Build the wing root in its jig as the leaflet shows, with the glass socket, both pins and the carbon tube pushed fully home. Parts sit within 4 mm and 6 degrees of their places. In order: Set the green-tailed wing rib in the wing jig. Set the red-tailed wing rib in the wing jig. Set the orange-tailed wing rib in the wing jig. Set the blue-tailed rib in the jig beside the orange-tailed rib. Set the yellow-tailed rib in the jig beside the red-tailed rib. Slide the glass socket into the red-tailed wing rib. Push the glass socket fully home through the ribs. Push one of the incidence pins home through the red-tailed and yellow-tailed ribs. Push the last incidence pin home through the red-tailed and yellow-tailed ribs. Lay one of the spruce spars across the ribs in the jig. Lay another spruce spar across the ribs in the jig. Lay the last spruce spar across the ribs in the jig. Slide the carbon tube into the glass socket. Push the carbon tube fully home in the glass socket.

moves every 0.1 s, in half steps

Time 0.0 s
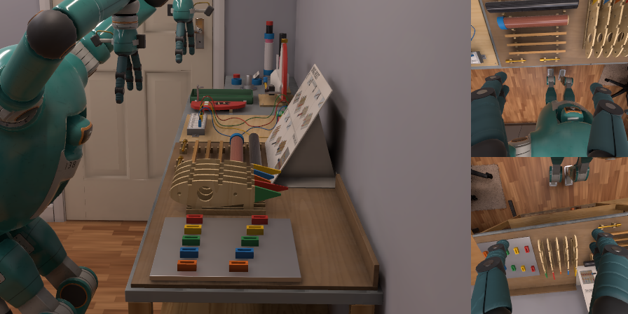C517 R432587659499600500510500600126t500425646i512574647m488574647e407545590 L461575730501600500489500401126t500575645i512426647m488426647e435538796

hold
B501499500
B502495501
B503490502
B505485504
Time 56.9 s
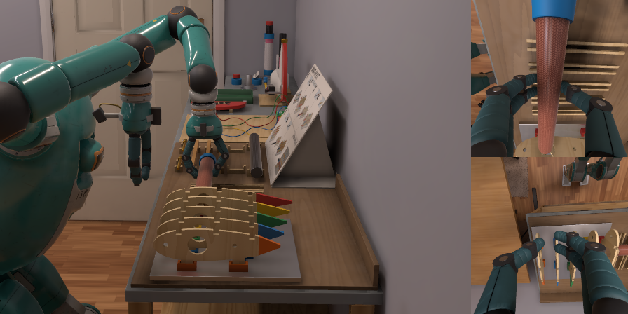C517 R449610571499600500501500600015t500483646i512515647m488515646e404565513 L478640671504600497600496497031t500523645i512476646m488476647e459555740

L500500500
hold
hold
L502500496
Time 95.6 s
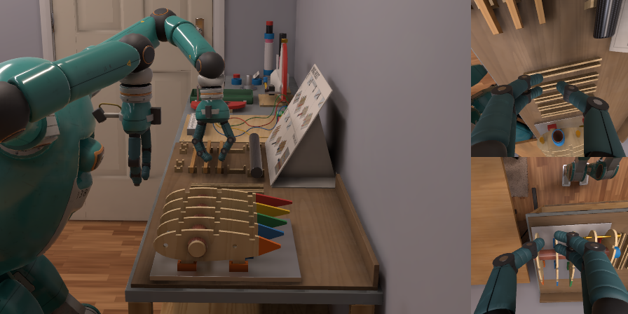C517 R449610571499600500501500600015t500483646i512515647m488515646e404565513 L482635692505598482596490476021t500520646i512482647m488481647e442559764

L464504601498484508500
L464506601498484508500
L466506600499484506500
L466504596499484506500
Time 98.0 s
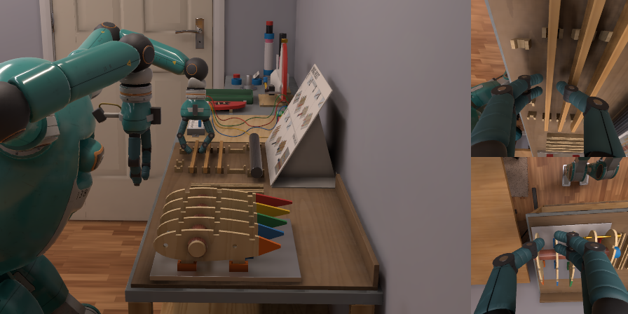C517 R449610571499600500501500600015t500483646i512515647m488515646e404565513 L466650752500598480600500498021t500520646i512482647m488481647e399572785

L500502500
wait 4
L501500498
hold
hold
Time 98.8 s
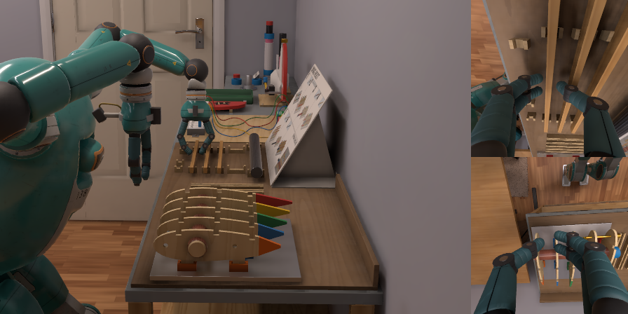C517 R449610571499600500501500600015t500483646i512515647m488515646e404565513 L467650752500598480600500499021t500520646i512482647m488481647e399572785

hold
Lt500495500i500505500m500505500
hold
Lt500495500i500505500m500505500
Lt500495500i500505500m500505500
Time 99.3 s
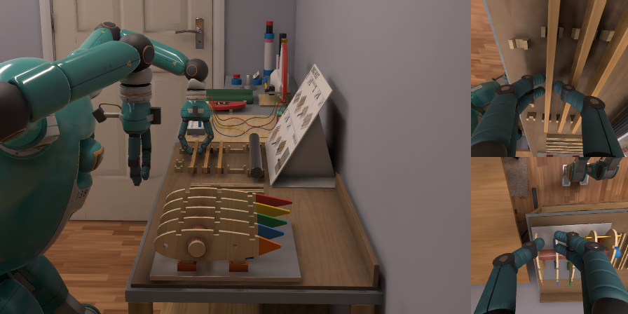C517 R449610571499600500501500600015t500483646i512515647m488515646e404565513 L467650752500598480600500499011t500514646i512487647m488486647e399572785

Lt500495500i500505500m500505500
Lt500495500i500506500m500505500
Lt500497499i500503499m500503499
Lt500488494i500509496m500509496
Lt500480489i500515492m500515492
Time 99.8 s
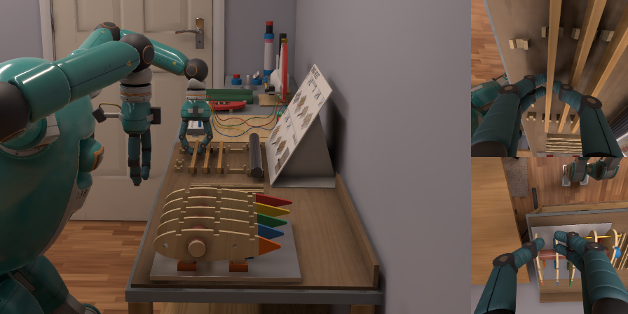C517 R449610571499600500501500600015t500483646i512515647m488515646e404565513 L467650752500598480600500499006t500512646i512489647m488489647e399572785

Lt500477487i500518491m500518491
L500492500i500519491m500518491
L498474499
L499452493
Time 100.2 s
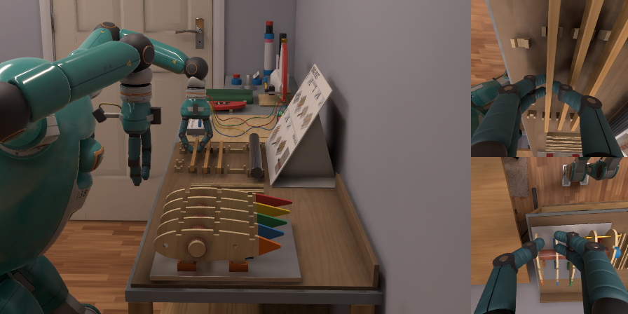C517 R449610571499600500501500600015t500483646i512515647m488515646e404565513 L466647752500598480600500499004t500510645i512490647m488489646e398572785

L502432480
L501430460499500502500
L502448428
L504466404500502504500
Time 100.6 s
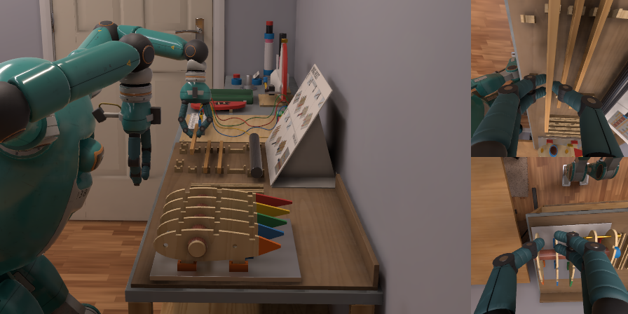C517 R449610571499600500501500600015t500483646i512515647m488515646e404565513 L467634742500598479600500499004t500510645i512490647m488489646e400570785

L503478397
L504484395
L503484394499500502500e572472473
L502484396498500504500
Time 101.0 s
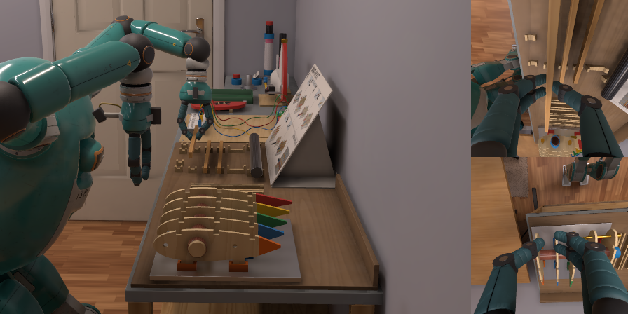C517 R449610571499600500501500600015t500483646i512515647m488515646e404565513 L468630722498598480600502498004t500510645i512490647m488489646e415565781

L503482397
L504484395498500504500
L504484395
L502486396499500502500e574464435
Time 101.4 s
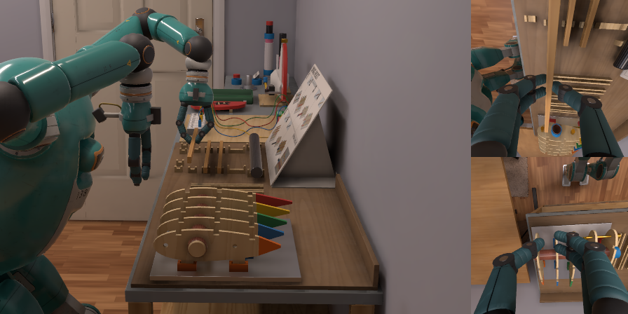C517 R449610571499600500501500600015t500483646i512515647m488515646e404565513 L469626700495598479600504498004t500510645i512490647m488489646e432559771

L501486394498500504500e571462427
L503486394
L503490394
L500494395
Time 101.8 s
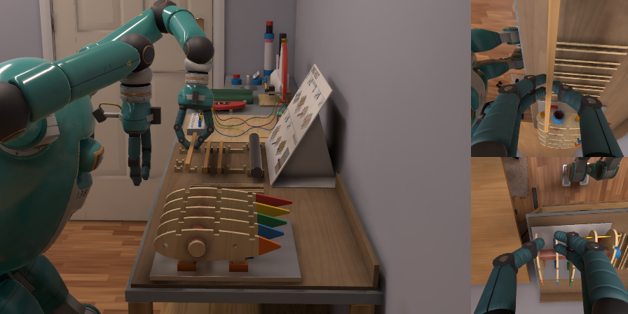C517 R449610571499600500501500600015t500483646i512515647m488515646e404565513 L469623677494598479600506498004t500510645i512490647m488489646e447552754

L498496394499502502500e552478408
L499496393
L500498395
L498500394
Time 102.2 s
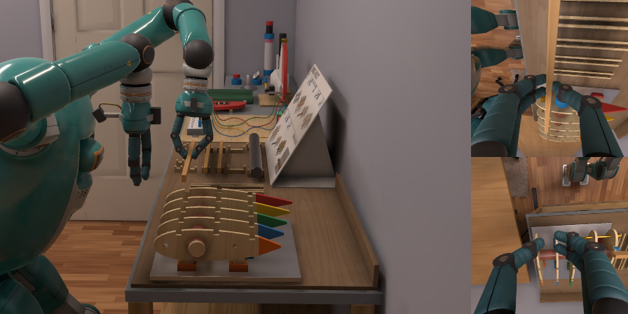C517 R449610571499600500501500600015t500483646i512515647m488515646e404565513 L470622653493598479600507497004t500510645i512490647m488489646e458548733

L498502394
L498502394
L498502394e512498397
L497500396
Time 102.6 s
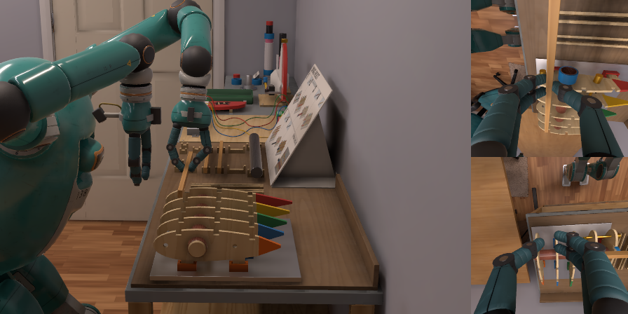C517 R449610571499600500501500600015t500483646i512515647m488515646e404565513 L470623627493598479600507497004t500510645i512490647m488489646e463548710

L496500398
L496502402
L499506418
L500508434
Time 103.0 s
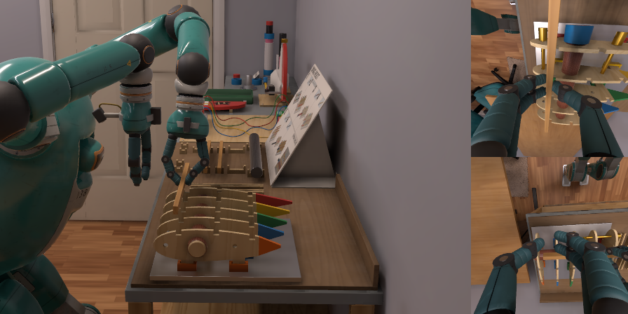C517 R449610571499600500501500600015t500483646i512515647m488515646e404565513 L470623606493598479600507497004t500510645i512490647m488489646e463551690

L500512450
L498512467
L499508486
hold
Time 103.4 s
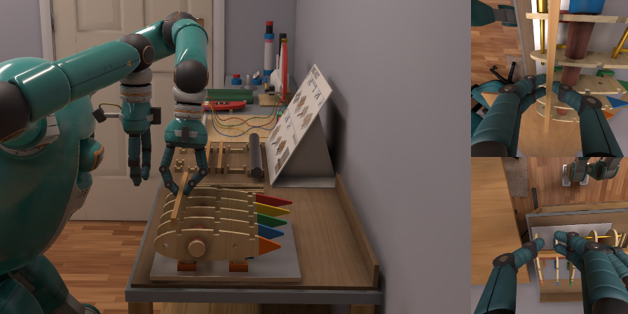C517 R449610571499600500501500600015t500483646i512515647m488515646e404565513 L469625599493598479600506497004t500510645i512490647m488489646e462554682

L502500501
hold
L501500498500498500500
L504504497
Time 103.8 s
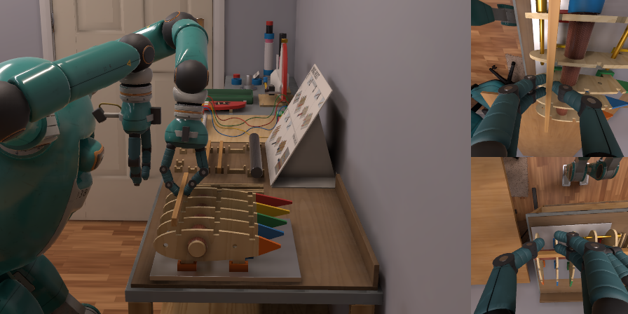C517 R449610571499600500501500600015t500483646i512515647m488515646e404565513 L470626599493598479600506497004t500510645i512490647m488489646e462554682

L504508497
L505510498500498500500
L505510498
L504512497
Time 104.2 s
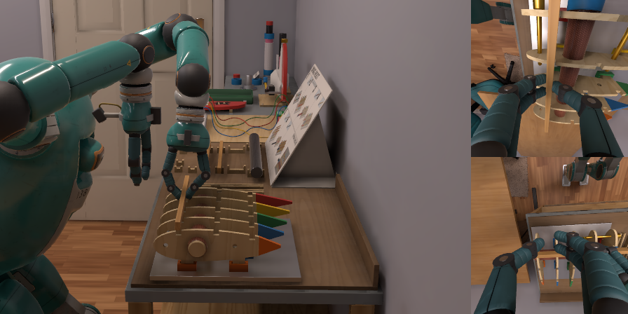C517 R449610571499600500501500600015t500483646i512515647m488515646e404565513 L471627598494598479600506499004t500510645i512490647m488489646e463555682

L501512498
L500510500
L500510500
L500512500
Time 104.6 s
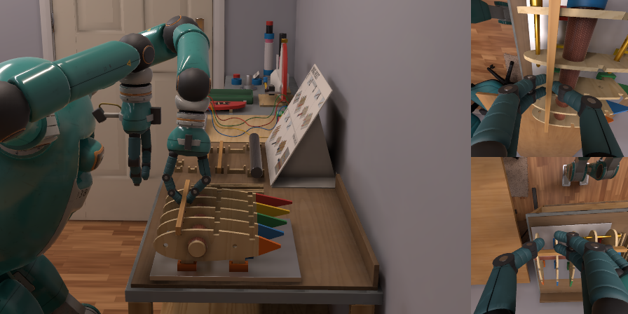C517 R449610571499600500501500600015t500483646i512515647m488515646e404565513 L471630598494598479600506499004t500510645i512490647m488489646e463556681

L500510500
hold
hold
Lt500482491i500516492m500516493
Lt500492497i500507498m500507498
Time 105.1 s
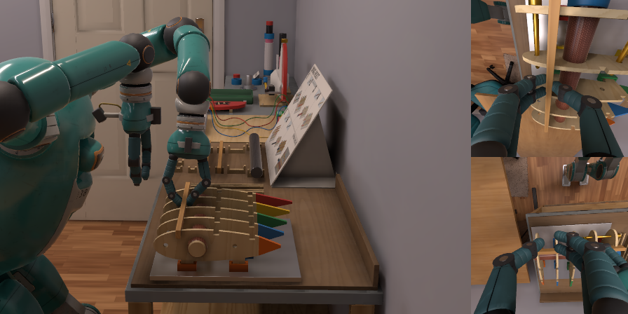C517 R449610571499600500501500600015t500483646i512515647m488515646e404565513 L471631598494598479600506499004t500510645i512490647m488489646e463557681

Lt500501500i500499500m500499500
Lt500502500i500498500m500498500
L500502500t500503500i500497500m500497500
Lt500503500i500496500m500497500
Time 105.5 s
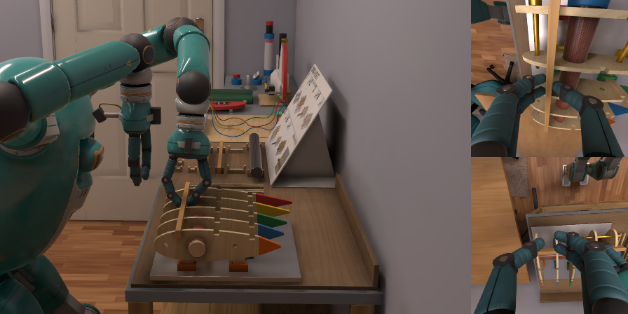C517 R449610571499600500501500600015t500483646i512515647m488515646e404565513 L471631598494598479600506499008t500513645i512488647m488487647e463557681

Lt500505500i500495500m500496500
hold
hold
hold
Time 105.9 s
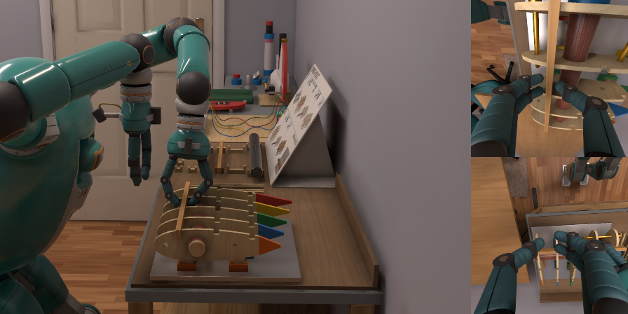C517 R449610571499600500501500600015t500483646i512515647m488515646e404565513 L471631598494598479600506499018t500518645i512483647m488483647e463557681

L500498500t500501500
L500482500
L501462503
L501452519
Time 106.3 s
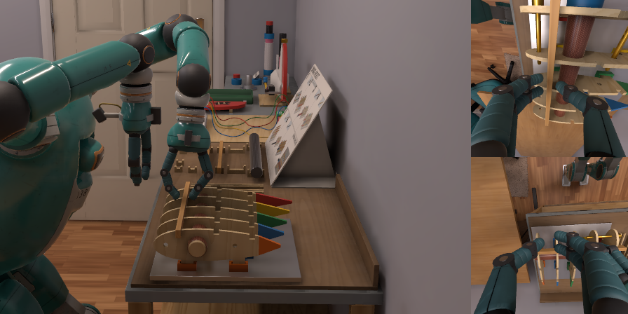C517 R449610571499600500501500600015t500483646i512515647m488515646e404565513 L471627598494598479600506499019t500519645i512482647m488483647e463555682

L503454540
L504470568501500498500
L504488593
L506498606501500498500
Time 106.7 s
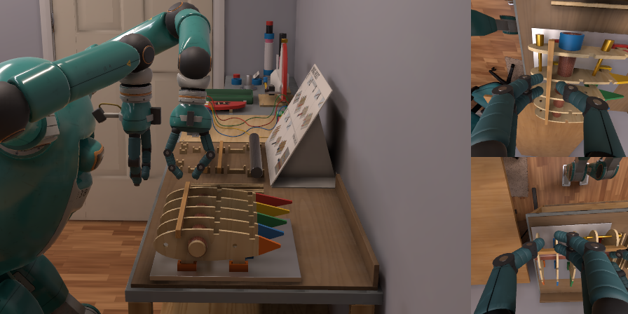C517 R449610571499600500501500600015t500483646i512515647m488515646e404565513 L471621615495598479600505499019t500519645i512482647m488483647e463549696

L505502608e496482600
L505500608501500498500
L506500610
L507500609
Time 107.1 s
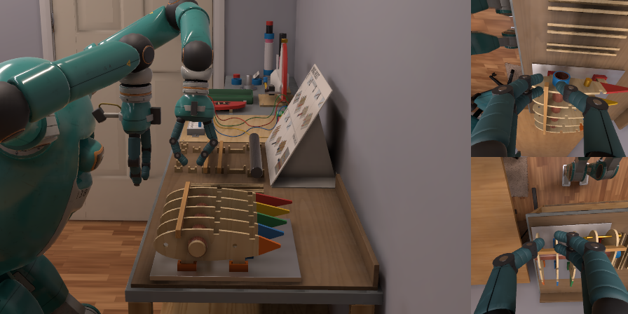C517 R449610571499600500501500600015t500483646i512515647m488515646e404565513 L472621636496598479600504499019t500519645i512482647m488483647e461546719

L507502609501500498500
L504500609
L504500607e459508596
L505500608503500499500e452508592
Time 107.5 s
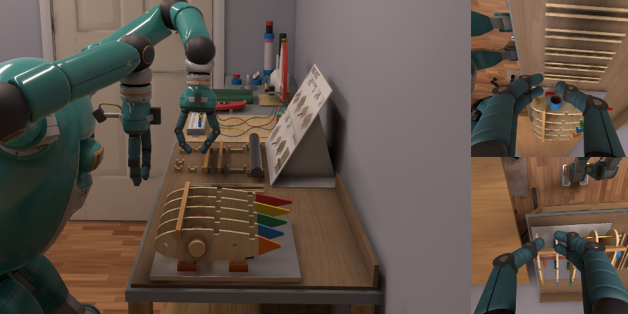C517 R449610571499600500501500600015t500483646i512515647m488515646e404565513 L473621663497598479600503499019t500519645i512482647m488483647e454548741

L505500608501500498500
L505500608501500498500
L505500608
L506500610501500498500
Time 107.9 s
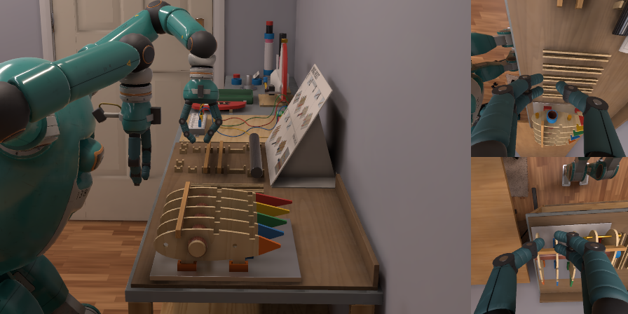C517 R449610571499600500501500600015t500483646i512515647m488515646e404565513 L474621683498598479600502499019t500519645i512482647m488483647e442553761

L506500610
L504500609501500498500e427524558
L505502608
L506506603502500496500
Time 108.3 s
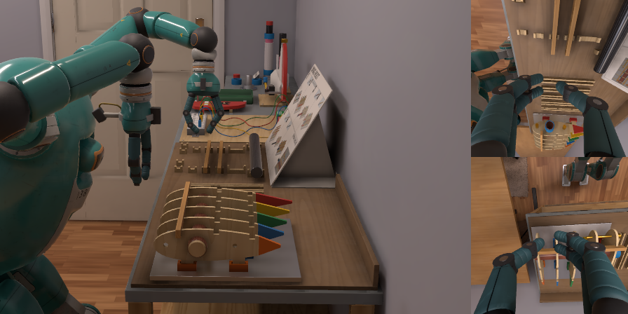C517 R449610571499600500501500600015t500483646i512515647m488515646e404565513 L475622710500598478600500499019t500519645i512482647m488483647e425560775

L504516602
L504524598
L503532595
L504540589
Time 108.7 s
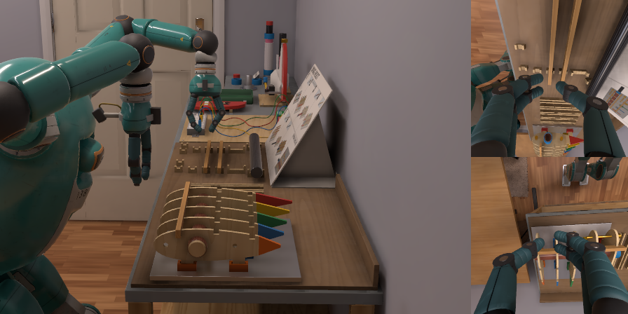C517 R449610571499600500501500600015t500483646i512515647m488515646e404565513 L475628731501598479600499499019t500519645i512482647m488483647e413566781

L503548583
L501552578
L501552573
L502542560
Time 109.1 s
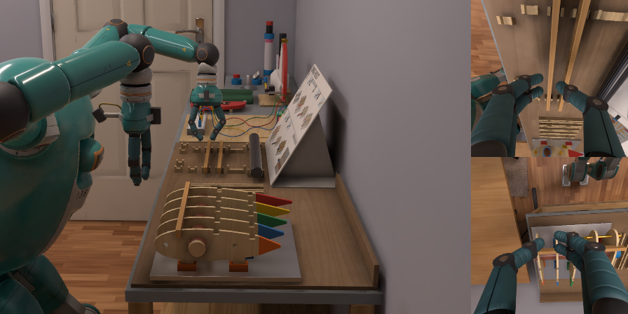C517 R449610571499600500501500600015t500483646i512515647m488515646e404565513 L475639748501598479600499499019t500519645i512482647m488483647e406569784

L500530541
L500516521
L501506507
hold
hold
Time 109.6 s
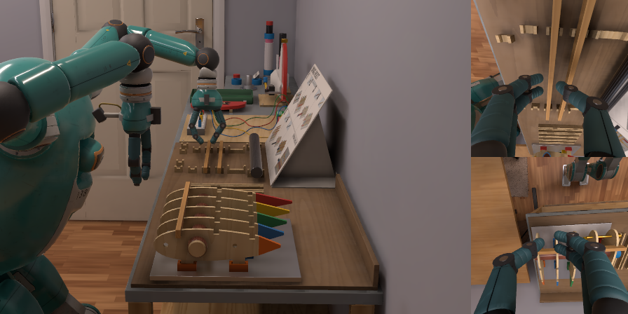C517 R449610571499600500501500600015t500483646i512515647m488515646e404565513 L475642752501598479600499499019t500519645i512482647m488483647e405570784

L501514498
L503526499
L503528499
L503524499
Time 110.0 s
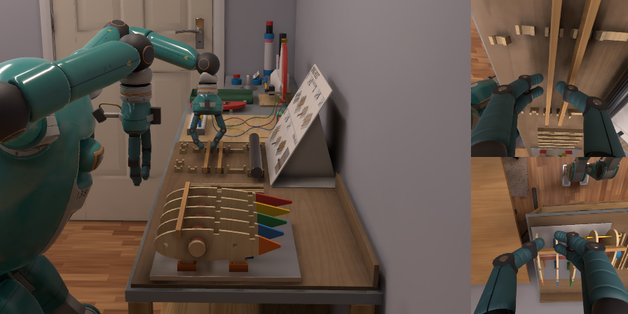C517 R449610571499600500501500600015t500483646i512515647m488515646e404565513 L475646752501598480600499499019t500519645i512482647m488483647e406570784

L501522498
L500520500
L500512500
hold
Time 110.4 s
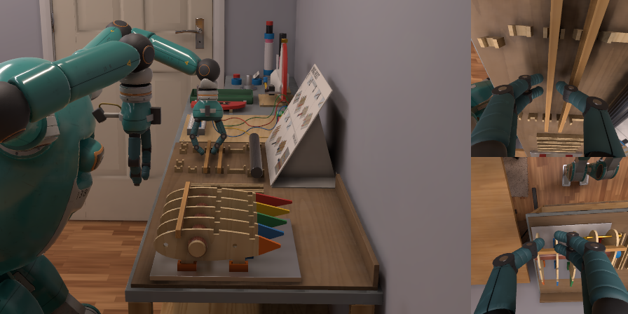C517 R449610571499600500501500600015t500483646i512515647m488515646e404565513 L476650752501598480600499499019t500519645i512482647m488483647e408570784

hold
Lt500496500i500505500m500505500
Lt500495500i500506500m500506500
Lt500495500i500506500m500506500
Lt500495500i500506499m500506499
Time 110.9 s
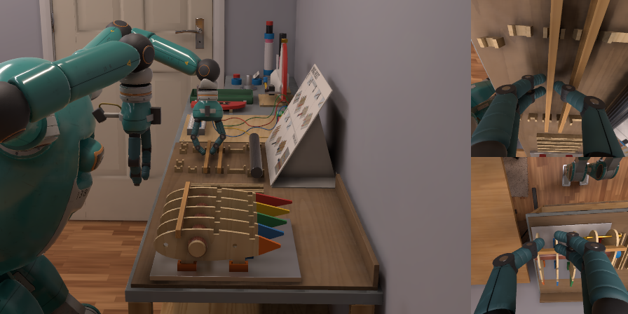C517 R449610571499600500501500600015t500483646i512515647m488515646e404565513 L476650752501598480600499499011t500515645i512486647m488487647e408570784

Lt500495500i500506499m500506499
Lt500501500i500503500m500501500
Lt500492496i500506497m500507497
Lt500483491i500512494m500513494
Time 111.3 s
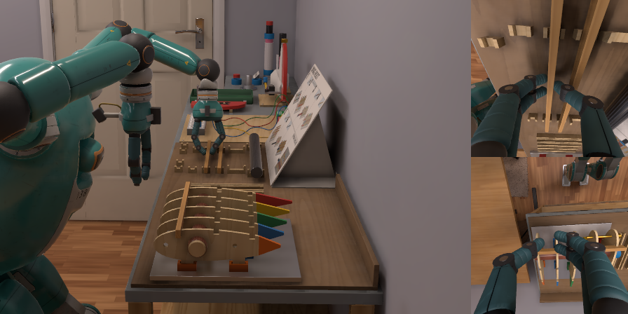C517 R449610571499600500501500600015t500483646i512515647m488515646e404565513 L476650752501598480600499499007t500514646i512490647m488489647e408570784

L500498500t500476487i500517491m500518491
L500480500i500516492
L501458498t500479489
L501436485
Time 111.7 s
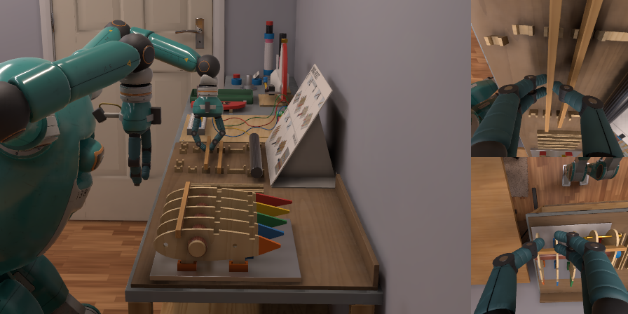C517 R449610571499600500501500600015t500483646i512515647m488515646e404565513 L476645752501598480600499499004t500512645i512491646m488490646e407570784

L503426465
L509442437499502502500
L514462412500502504500
L515476397e563476475
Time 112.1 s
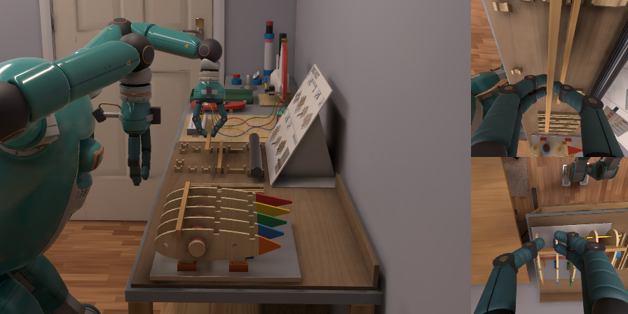C517 R449610571499600500501500600015t500483646i512515647m488515646e404565513 L478633739500598480600500498004t500512645i512491646m488490646e412568782

L514482394
L516480395499500502500
L513484396
L516484395498500504500
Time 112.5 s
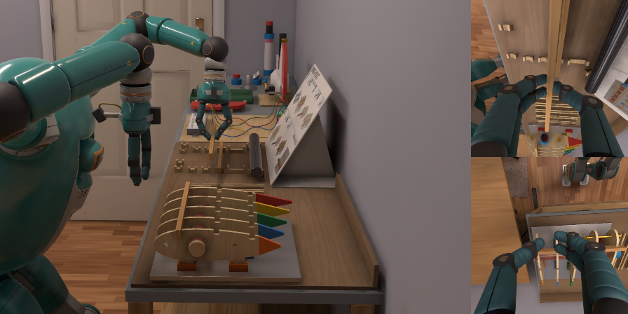C517 R449610571499600500501500600015t500483646i512515647m488515646e404565513 L481629719498598480600502498004t500512645i512491646m488490646e426562775

L515484397498502504500
L515484397e569472440
L514484394499500502500e566470433
L512486395498500504500e563476430
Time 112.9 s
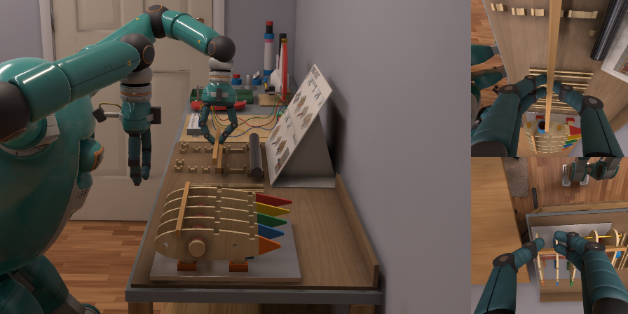C517 R449610571499600500501500600015t500483646i512515647m488515646e404565513 L485625693495598479600504497004t500512645i512491646m488490646e442556762

L512486395498500504500e559478425
L510488394
L507492395
L504494395
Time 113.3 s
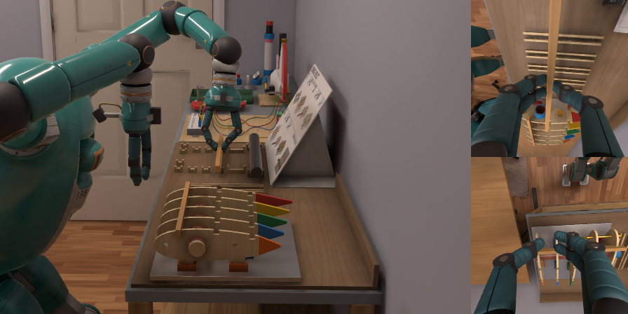C517 R449610571499600500501500600015t500483646i512515647m488515646e404565513 L487623670494598479600506497004t500512645i512491646m488490646e454552745

L502496396
L501498394
L501500394e527492408
L498500394
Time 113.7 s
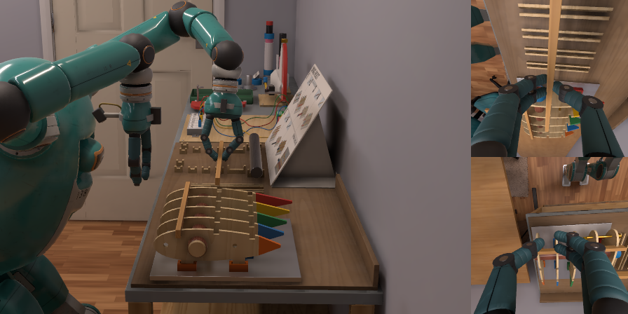C517 R449610571499600500501500600015t500483646i512515647m488515646e404565513 L488622647494598479600506497004t500512645i512491646m488490646e462551725

L498502394
L498502394
L498502394
L497502396
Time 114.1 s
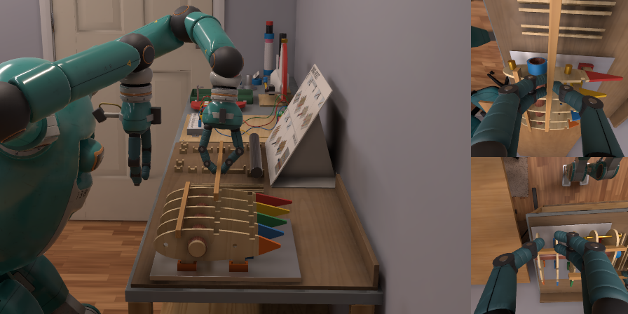C517 R449610571499600500501500600015t500483646i512515647m488515646e404565513 L488622623494598479600506497004t500512645i512491646m488490646e466553703

L497502401
L499504413
L499508427
L498512444
